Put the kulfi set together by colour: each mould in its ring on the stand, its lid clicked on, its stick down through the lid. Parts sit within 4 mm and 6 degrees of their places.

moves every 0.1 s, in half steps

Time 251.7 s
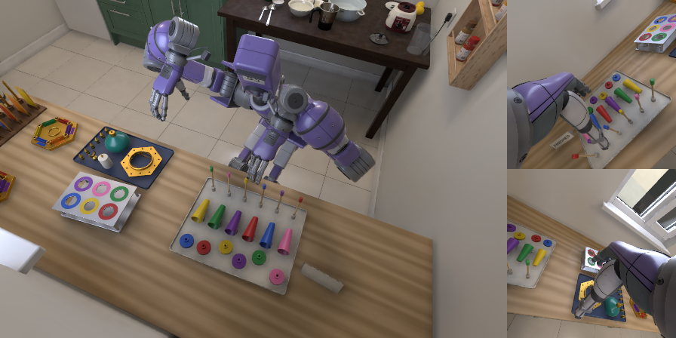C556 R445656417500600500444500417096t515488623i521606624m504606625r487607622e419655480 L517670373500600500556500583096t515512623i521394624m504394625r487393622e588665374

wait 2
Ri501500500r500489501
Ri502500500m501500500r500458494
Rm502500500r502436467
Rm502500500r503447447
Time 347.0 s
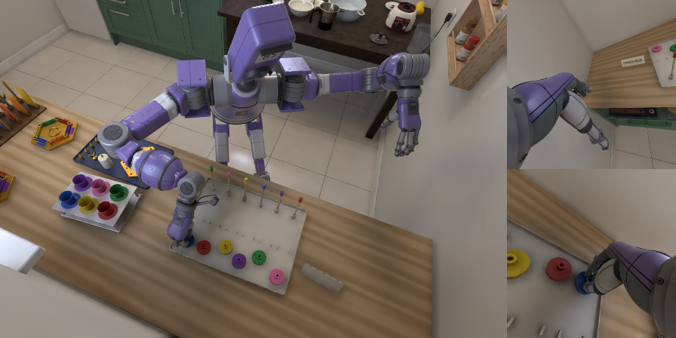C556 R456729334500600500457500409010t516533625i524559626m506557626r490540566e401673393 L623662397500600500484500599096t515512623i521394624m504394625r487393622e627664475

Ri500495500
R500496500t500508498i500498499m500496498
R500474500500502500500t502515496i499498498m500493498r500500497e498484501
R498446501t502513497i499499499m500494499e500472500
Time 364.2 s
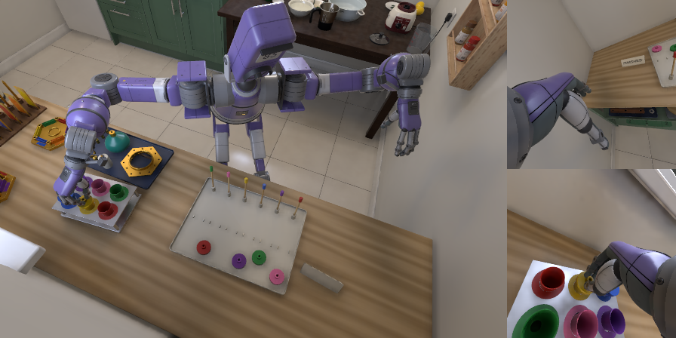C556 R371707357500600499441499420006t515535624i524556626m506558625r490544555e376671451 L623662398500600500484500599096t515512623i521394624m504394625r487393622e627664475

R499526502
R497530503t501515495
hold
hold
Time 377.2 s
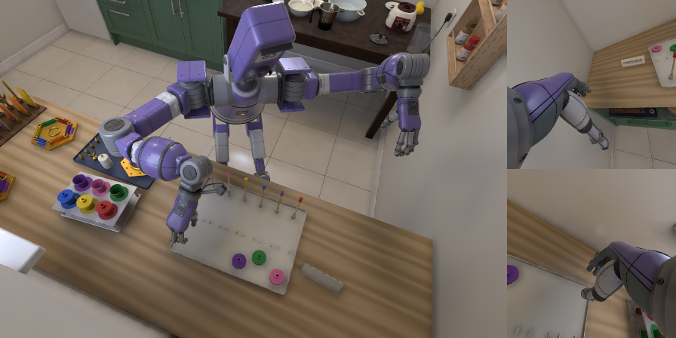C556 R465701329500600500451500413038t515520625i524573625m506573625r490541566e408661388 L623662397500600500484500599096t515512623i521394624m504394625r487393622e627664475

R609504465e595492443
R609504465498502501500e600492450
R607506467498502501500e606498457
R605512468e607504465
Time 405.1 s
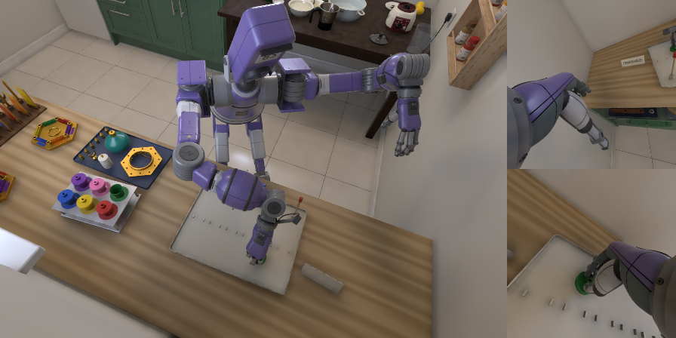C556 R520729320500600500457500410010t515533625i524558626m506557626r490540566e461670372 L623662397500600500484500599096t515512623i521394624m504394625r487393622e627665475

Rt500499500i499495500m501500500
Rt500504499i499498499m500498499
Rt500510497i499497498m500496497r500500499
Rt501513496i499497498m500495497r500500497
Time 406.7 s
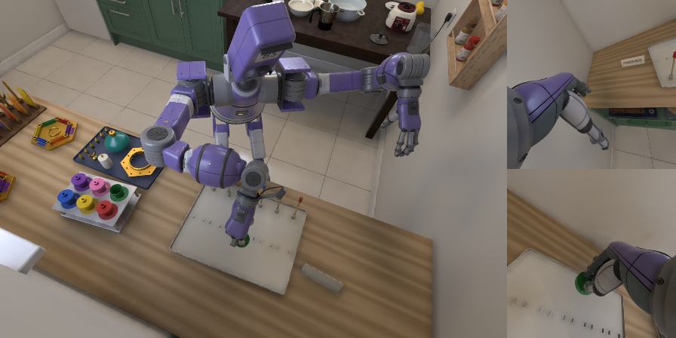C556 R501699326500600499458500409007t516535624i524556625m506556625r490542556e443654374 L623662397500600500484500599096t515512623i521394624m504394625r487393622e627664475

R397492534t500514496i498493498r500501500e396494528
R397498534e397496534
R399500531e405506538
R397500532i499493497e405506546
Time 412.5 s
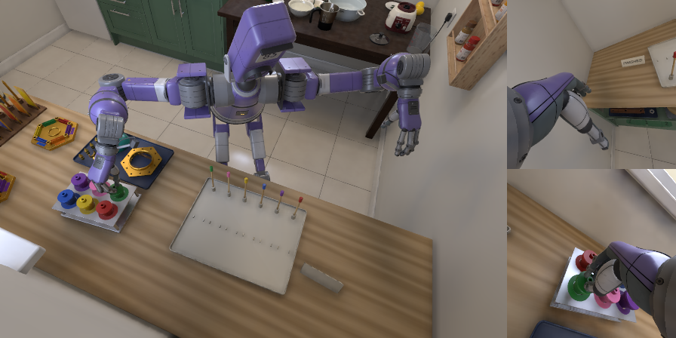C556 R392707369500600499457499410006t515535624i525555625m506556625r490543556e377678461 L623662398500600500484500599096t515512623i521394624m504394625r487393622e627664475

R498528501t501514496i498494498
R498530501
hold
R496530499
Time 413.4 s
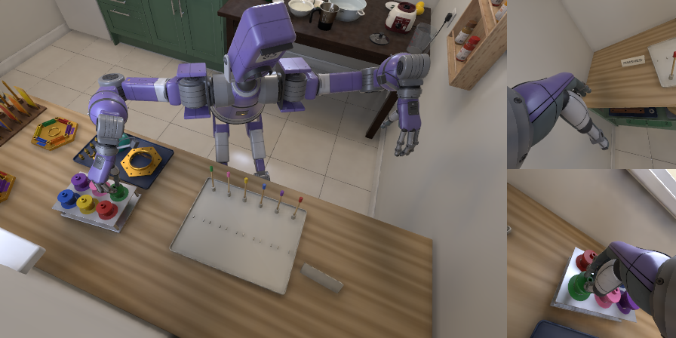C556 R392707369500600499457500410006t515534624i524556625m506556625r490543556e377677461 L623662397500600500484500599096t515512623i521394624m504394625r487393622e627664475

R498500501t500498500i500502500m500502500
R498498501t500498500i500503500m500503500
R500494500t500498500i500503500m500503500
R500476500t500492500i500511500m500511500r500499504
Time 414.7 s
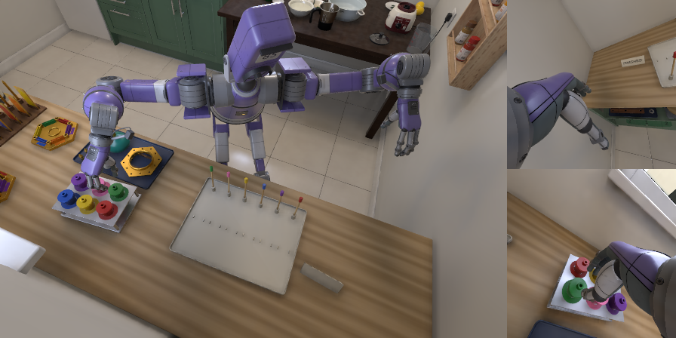C556 R392696369500600500457500410039t515520624i523573625m506574625r490540566e376676457 L623662397500600500484500599096t515512623i521394624m504394625r487393622e627664475

R499472502e500400529 L501472502e499472504
R501458502e502374531 L501458502e499458504
R500452500e506374523 L500452500e500454500
R499456498e509382518 L499454498500500500500e499456498
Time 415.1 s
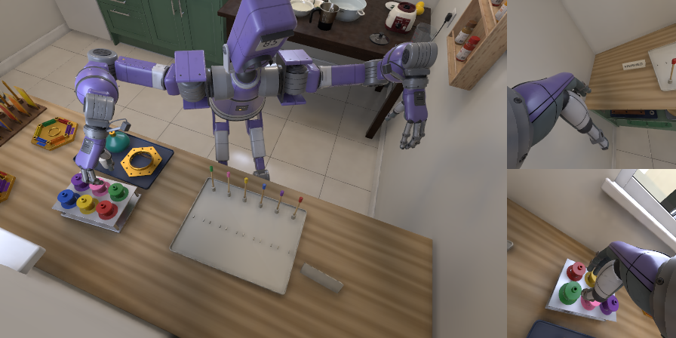C556 R392686370500600500457500410039t515520624i523573625m506574625r490540566e377653462 L623652398500600500484500599096t515512623i521394624m504394625r487393622e627656475

R500466500e512392513 L499464498e500464500
R500482500e515412510 L499482498e500478500
Re512446505 Le499494498
R500502500 Le499500498
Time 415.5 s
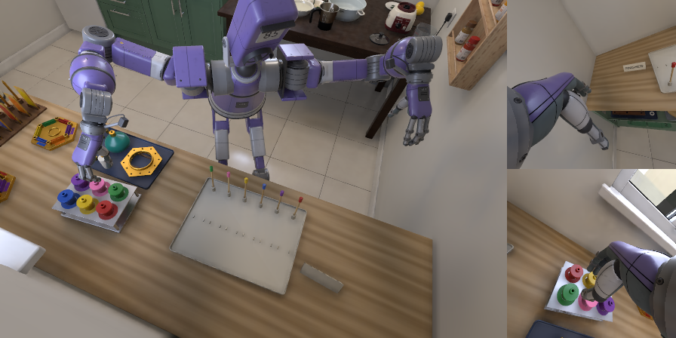C556 R392683369500600500457500410039t515520624i523573625m506574625r490540566e379635464 L623649397500600500484500599096t515512623i521394624m504394625r487393622e627651475

Le501500496
L500498500e499500498
hold
hold
R504500499
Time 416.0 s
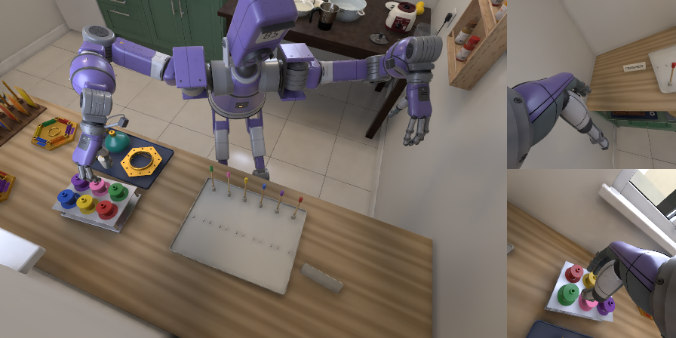C556 R392683369500600500457500410039t515520624i523573625m506574625r490540566e379634464 L623649397500600500484500599096t515512623i521394624m504394625r487393622e627652475

R526498495500494500500
R553498490500488500500
R581498484500482500500
R601498481500478500500
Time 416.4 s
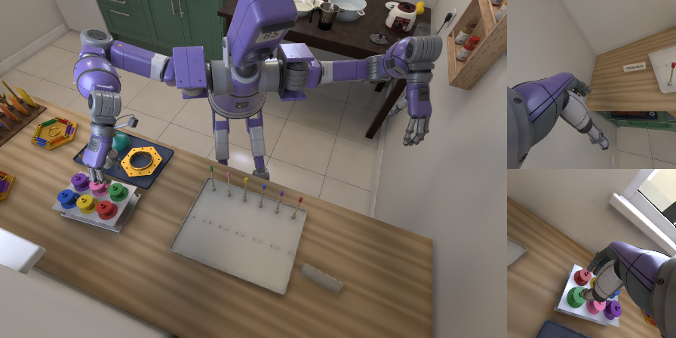C556 R402682368500600500465500406039t515520624i523573625m506574625r490540566e378636459 L623649397500600500484500599096t515512623i521394624m504394625r487393622e627652475

R609496481500476500500
R611496482500476500500
R612498484500476500500
R614498486502476499500
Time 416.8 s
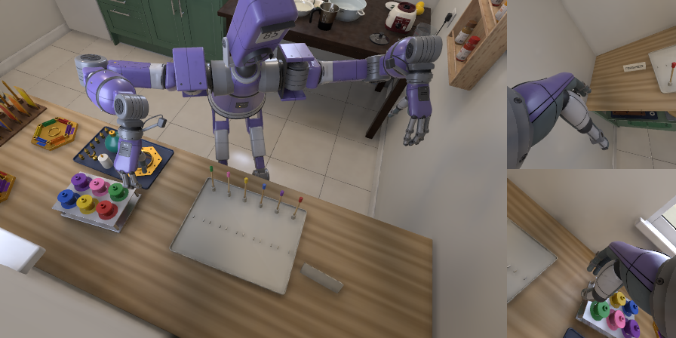C556 R426682364500600500482500402039t515520624i523573625m506574625r490540566e377649440 L623649397500600500484500599096t515512623i521394624m504394625r487393622e627651475

R613498488502478499500e540616355
R615496490500478500500
R616494494500476500500e571550377
R619498497500476500500e568514397
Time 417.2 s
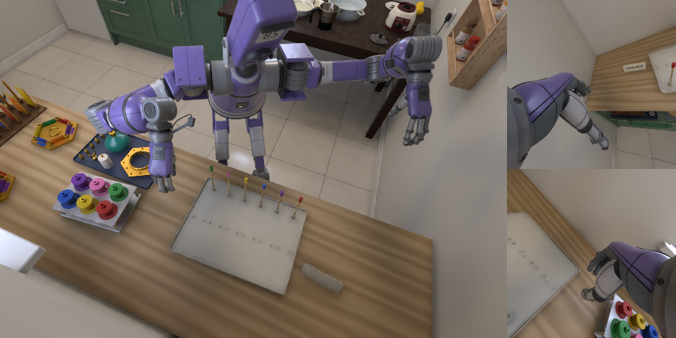C556 R448681362500600500496500400039t515520624i523573625m506574625r490540566e389668410 L623649397500600500484500599096t515512623i521394624m504394625r487393622e627652475

R614498500500478500500e564486414
R615496504500478500500e564470423
R612496507501480498500e565464433
R613498511501480498500e567454441
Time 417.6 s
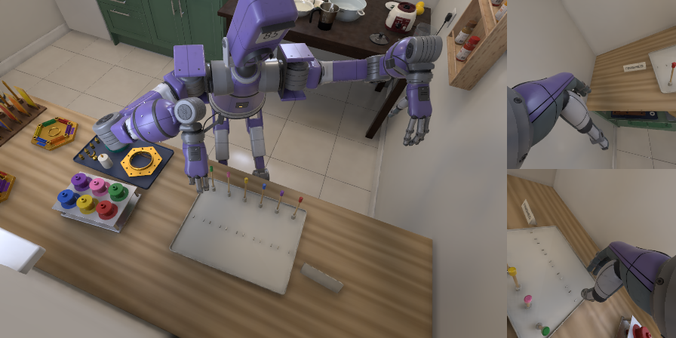C556 R475680363499600500514500401039t515520624i523573625m506574625r490540566e403663393 L623649397500600500484500599096t515512623i521394624m504394625r487393622e627651475

R614498515500480500500e574452443
R612496515499480498500e578456450
R612498517499480498500e587468454
R610498518499480498500e592482459
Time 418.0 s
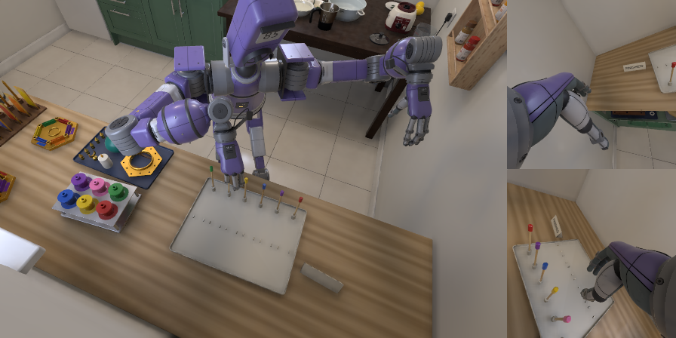C556 R497680366499600500527500404039t515520624i523573625m506574625r490540566e421653382 L623649397500600500484500599096t515512623i521394624m504394625r487393622e627652475

R606504517499480498500e593492467
R598512517500482500500
R567524511500484500500
R537534507501488498500
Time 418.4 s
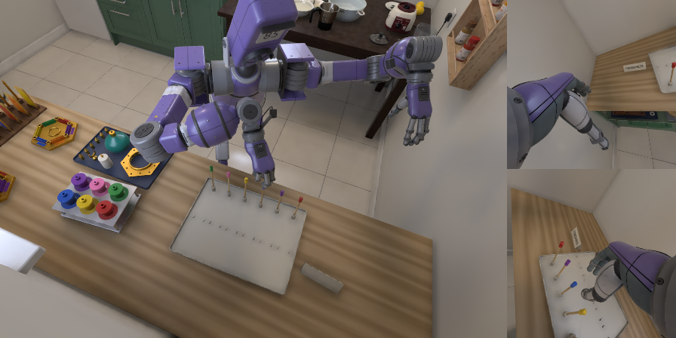C556 R518681370499600500540501408039t515520624i523573625m506574625r490540566e438653376 L623649397500600500484500599096t515512623i521394624m504394625r487393622e627652475

R513524503501494498500
hold
hold
hold
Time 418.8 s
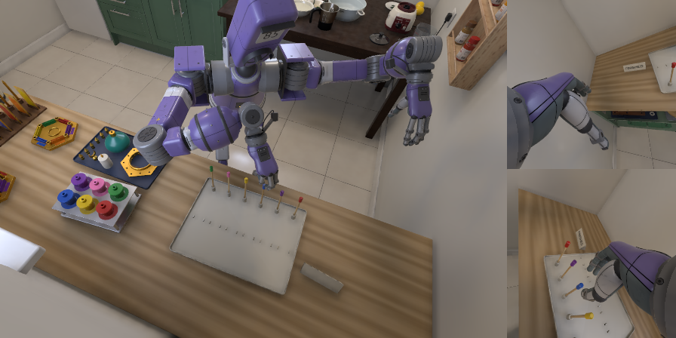C556 R521685370499600501544501410039t515520624i523573625m506574625r490540566e439655376 L623649397500600500484500599096t515512623i521394624m504394625r487393622e627652475

R498514501499498498500t500503500i500498500m500497500
R497532503t500505500i500496500m500495500
R497544505
R499544502498500501500t500504500i500496500m500495500
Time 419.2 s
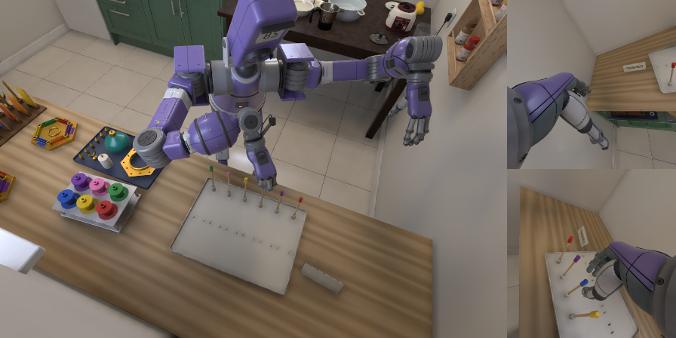C556 R521692371500600500545500411030t515524624i523570625m506569625r490540566e437659376 L623649397500600500484500599096t515512623i521394624m504394625r487393622e627652475

R501540502t500504500i500496500m500495500
R500528500i500496500m500495500
R500514500t500504500i500496500m500495500
R500504500t500504500i500496500m500495500
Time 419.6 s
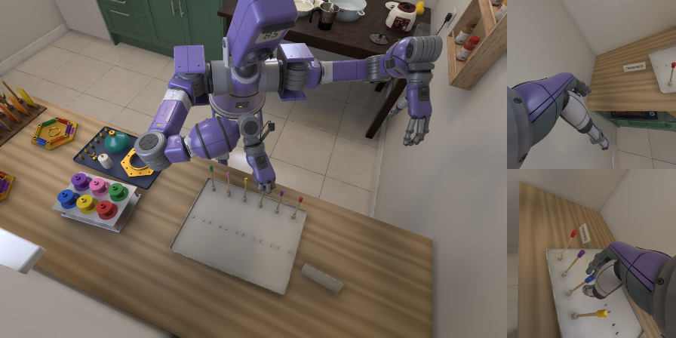C556 R521697371500600500545500411021t515528624i523565625m506563625r490540566e437663376 L623649397500600500484500599096t515512623i521394624m504394625r487393622e627652475

Rt500504500i500496500m500495500
Rt500504500i500496500m500495500
Rt500504500i500496500m500495500
Rt500504500i500496500m500495500
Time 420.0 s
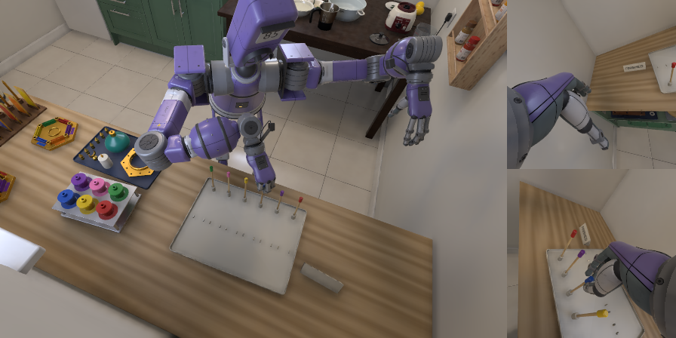C556 R521697371500600500545500411011t515533624i523560625m506557625r490540566e437663376 L623649397500600500484500599096t515512623i521394624m504394625r487393622e627652475

Rt500504500i500496500m500495500
Rt500504500i500496500m500495500
Rt500505500i500495500m500496500
Rt500502499i500499499m500499499
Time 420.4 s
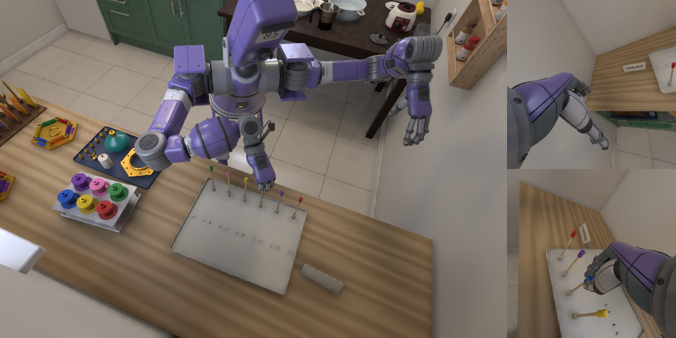C556 R521697371500600500545500411004t515536625i524557626m506552626r490540566e437663376 L623649397500600500484500599096t515512623i521394624m504394625r487393622e627652475

Rt500503499r500500498
Rr500500497
Rt500504499i499497500m500498500
Rr500500498
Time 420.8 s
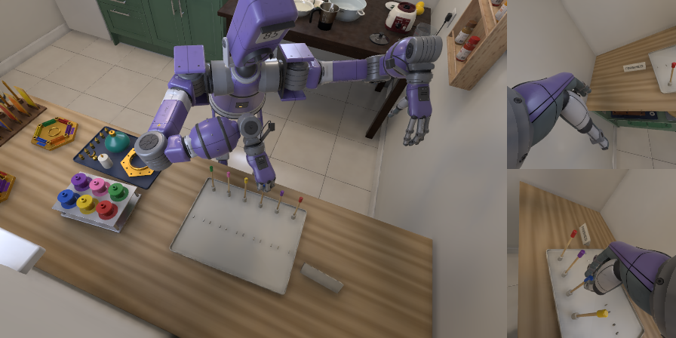C556 R521697371500600500545500411004t515536624i524558626m506553625r490540563e437663376 L623649397500600500484500599096t515512623i521394624m504394625r487393622e627652475

hold
hold
hold
R500484500
R500466500
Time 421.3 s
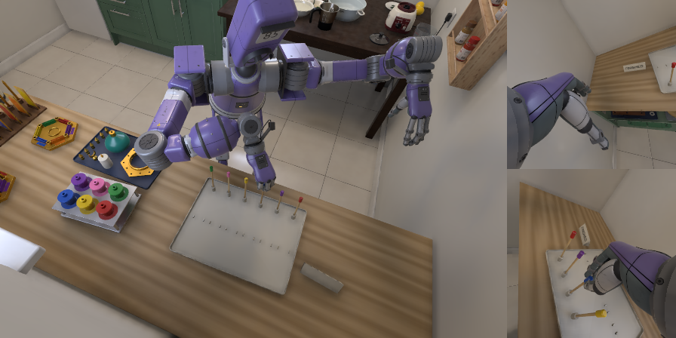C556 R521695371500600500545500411004t515536624i523557626m506552626r490540563e437662376 L623649397500600500484500599096t515512623i521394624m504394625r487393622e627652475

R500456500e501470498
R500456500e499468498
R498446501500504500500
R496434501500508500500
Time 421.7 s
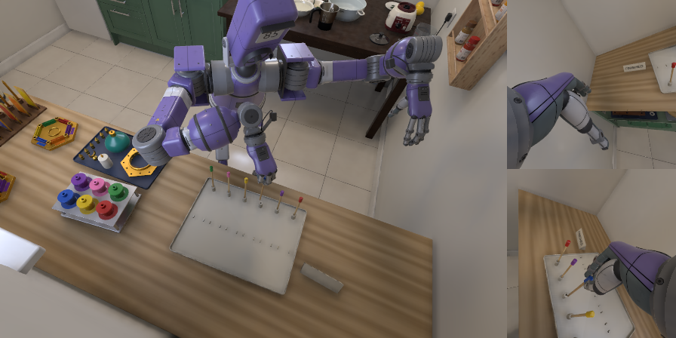C556 R521684371500600500543500410004t515536624i523557626m506552626r490540563e438656376 L623649397500600500484500599096t515512623i521394624m504394625r487393622e627651475

R487418497500512500500e501436504
R469408494500518500500e483414513 Le501500502
R439420489500524500500e451416526
R413444486500526500500e426430539
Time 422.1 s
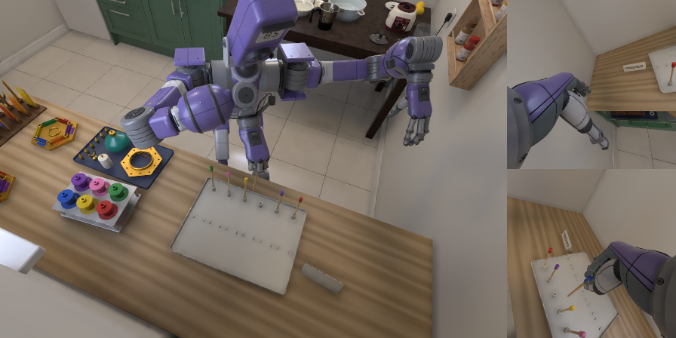C556 R514669370500600499532499405004t515536624i523557626m506552626r490540563e434640379 L623649397500600500484500599096t515512623i521394624m504394625r487393622e627651475

R398468482500526500500e410460543
R390488482502526499500e408492543
R390500482502526499500e413510544
R391500480501526502500e417518545
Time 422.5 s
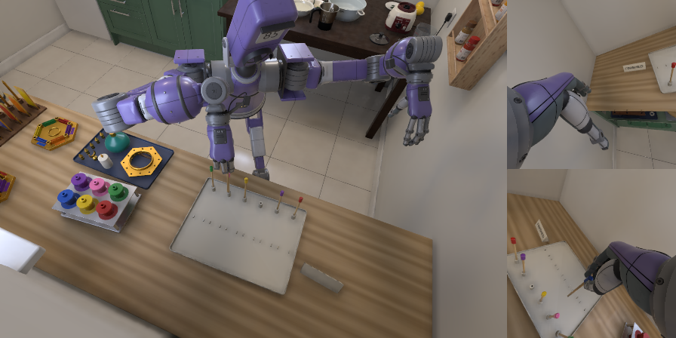C556 R488665365501600500510500401004t515536624i523557626m506552626r490540563e414637388 L623649397500600500484500599096t515512623i521394624m504394625r487393622e627652475

R389500480501526502500e422520550
R390502482501526502500e426520555
R390502484501526502500
R390500484500526500500
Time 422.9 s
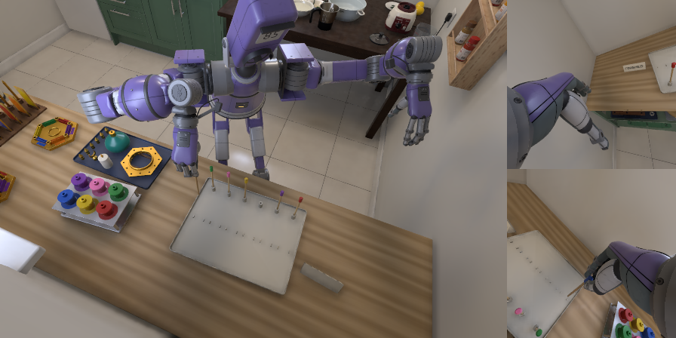C556 R464665361501600500491500400004t515536624i523557626m506552626r490540563e398641400 L623649397500600500484500599096t515512623i521394624m504394625r487393622e627652475

R389500486500528500500
R385500488501528502500
R388502491501528502500
R390502492498530501500
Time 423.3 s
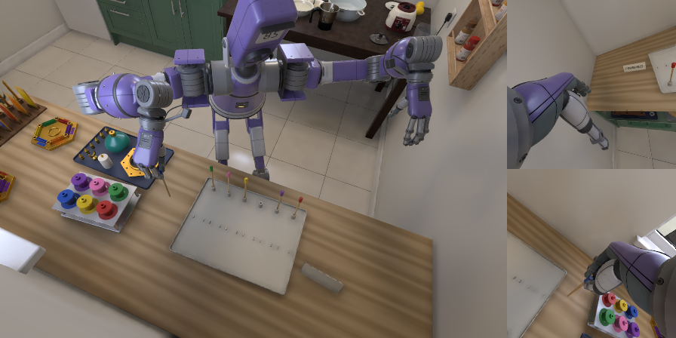C556 R440665359501600500470500404004t515536624i523557626m506552626r490540563e387647413 L623649397500600500484500599096t515512623i521394624m504394625r487393622e627652475

R387500495498532501500
R387500497501530502500
R390502499501530502500
R386502500501532502500
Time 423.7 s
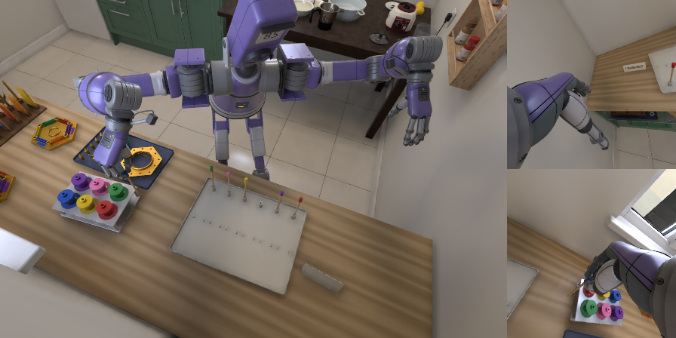C556 R416665358500600500449500414004t515536624i523557626m506552626r490540563e380651426 L623649397500600500484500599096t515512623i521394624m504394625r487393622e627652475

R388500501500532500500
R385500502500534500500
R389500505499534502500
R388502505501534502500
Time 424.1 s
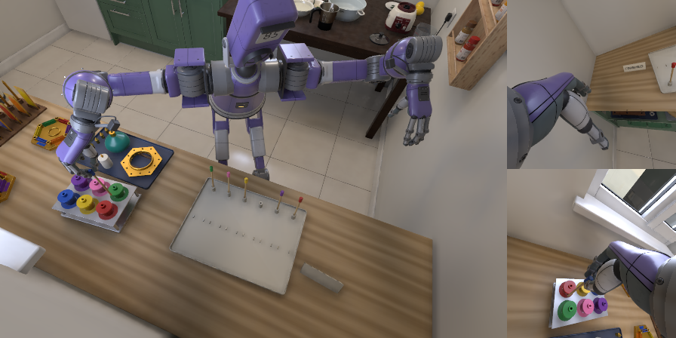C556 R394665359501600500432500427004t515536624i523557626m506552626r490540563e378653434 L623649397500600500484500599096t515512623i521394624m504394625r487393622e627652475

R386502508500534500500
R389502509500534500500
R392500508499534502500
R400500506499530502500
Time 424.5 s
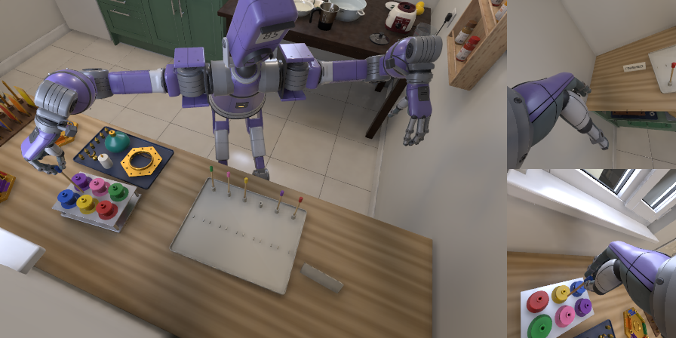C556 R370665360501600500416501446004t515536624i523557626m506552626r490540563e377654438 L623649397500600500484500599096t515512623i521394624m504394625r487393622e627652475

R421502505501524502500
R445500504501518502500
R471500501
hold
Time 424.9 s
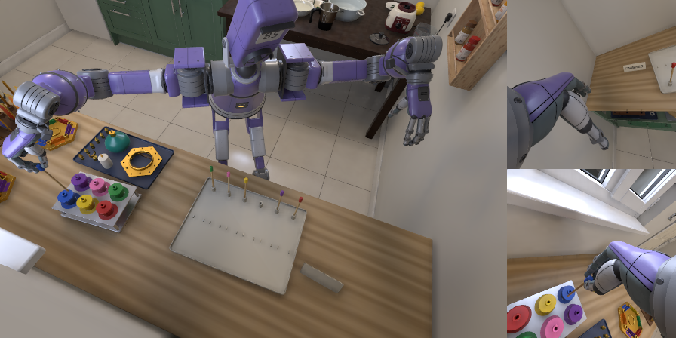C556 R357666361500600500409501458004t515536624i523557626m506552626r490540563e377654438 L623649397500600500484500599096t515512623i521394624m504394625r487393622e627652475

hold
hold
R491500496498502501500
R480502495
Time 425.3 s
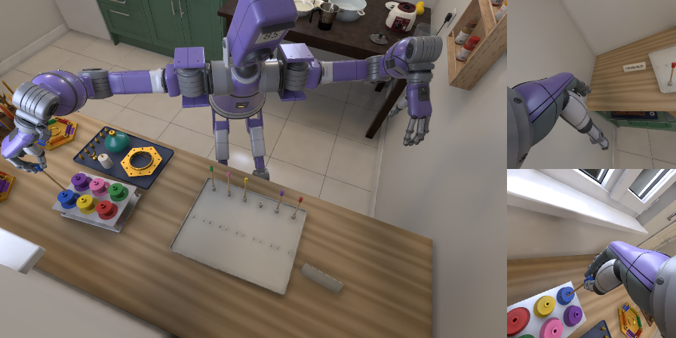C556 R356666361500600499409500459004t515536624i523557626m506552626r490540563e377654438 L623649397500600500484500599096t515512623i521394624m504394625r487393622e627652475

R478504494
R480504495
R489506497
R496508499
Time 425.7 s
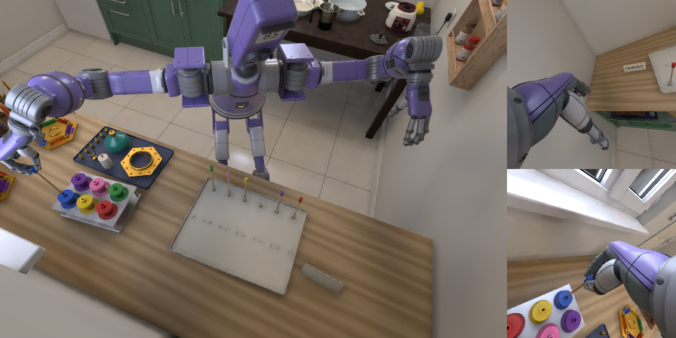C556 R352667360500600499409500459004t515536624i523557626m506552626r490540563e377654438 L623649397500600500484500599096t515512623i521394624m504394625r487393622e627652475

R500510500
R500510500
R500508500
R500508500
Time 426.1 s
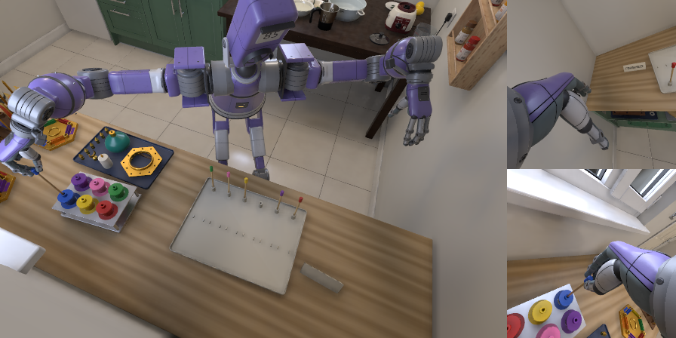C556 R352669360500600499409500459004t515536624i523557626m506552626r490540563e377654439 L623649397500600500484500599096t515512623i521394624m504394625r487393622e627652475

hold
hold
hold
R501522502
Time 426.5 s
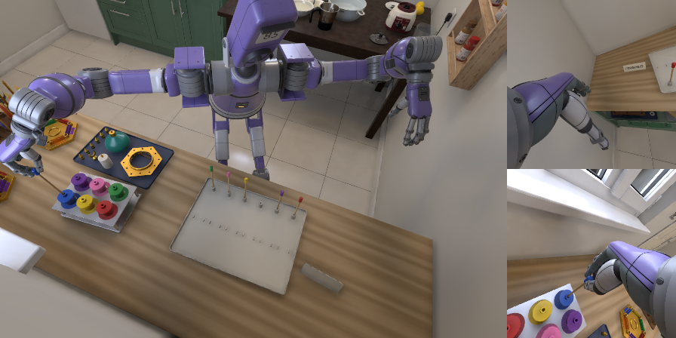C556 R352670360500600499409499458004t515536624i523557626m506552626r490540563e377654439 L623649397500600500484500599096t515512623i521394624m504394625r487393622e627652475

R501542504
R500554506
R501556504
R501560504
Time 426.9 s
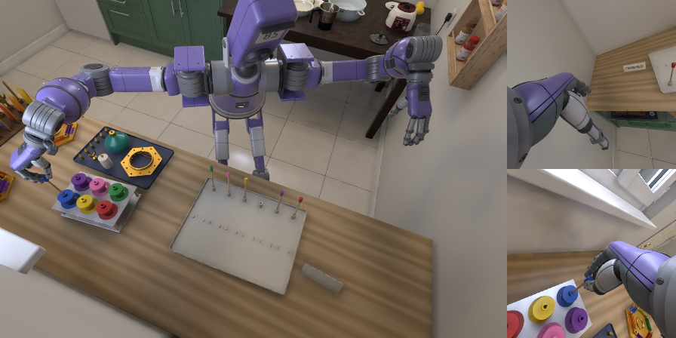C556 R353682361500600499409500458004t515536624i523557626m506552626r490540563e376655444 L623649397500600500484500599096t515512623i521394624m504394625r487393622e627652475

R501560504
R500552506
R501540504
R501530502
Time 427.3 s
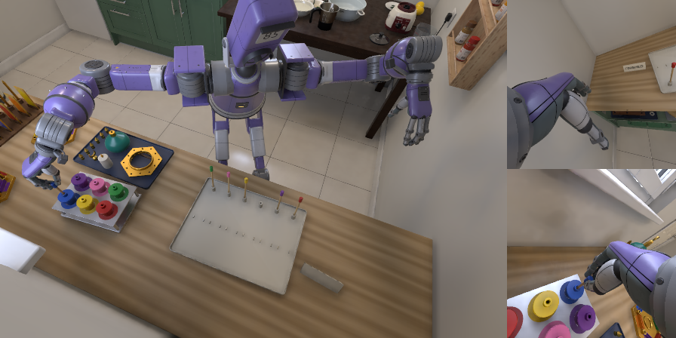C556 R353691362500600499409500459004t515536624i523557626m506552626r490540563e375655448 L623649397500600500484500599096t515512623i521394624m504394625r487393622e627652475

R500520500
R500510500
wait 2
Rt500502500m500500499
Rt500501500i500499500m500500499
Rt500499500i500501500m500501500
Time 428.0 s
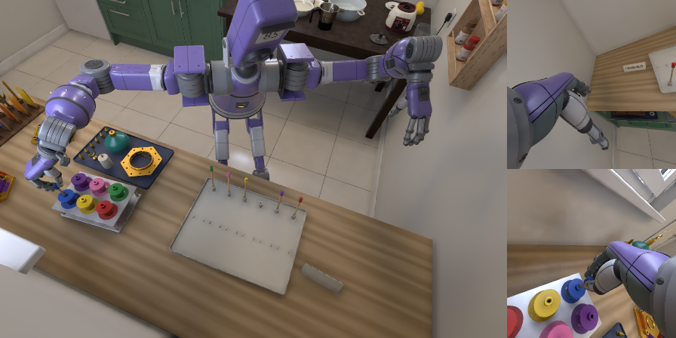C556 R353694362500600499409500459004t515535625i524557626m506552625r490540563e375655448 L623649397500600500484500599096t515512623i521394624m504394625r487393622e627652475

Ri500502500m500501501
Rt500498500i500502500m500502501
Rt500497500i500503500m500503500
Rt500494500i500505500m500507500r500500501
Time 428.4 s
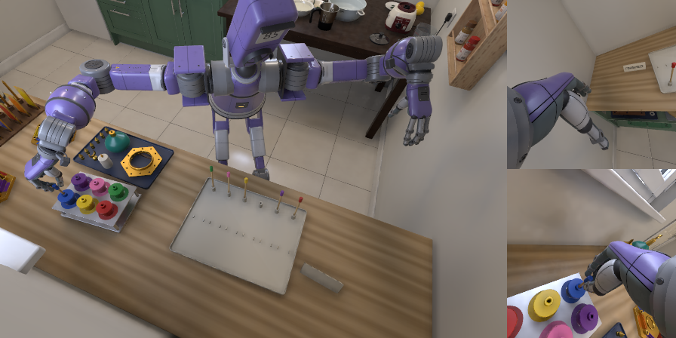C556 R353694362500600499409500459010t515533625i524560626m506555626r490540563e375655448 L623649397500600500484500599096t515512623i521394624m504394625r487393622e627652475

Rt500490500i500509500m500514500r500500502
Rt500493500m500512500r500500503
hold
Ri500501499
